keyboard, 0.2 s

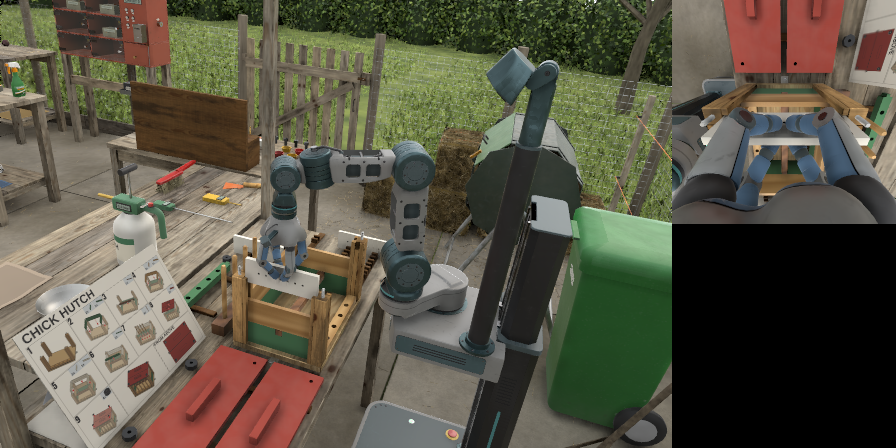R -81 684 1063, 0 100 0, -43 0 90, 15, tips 0 -16 156, 17 0 156, 0 18 156, -18 0 156. Base. Camera 950, 4 45 89, 100 -8 0

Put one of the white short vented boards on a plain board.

> f26 x15
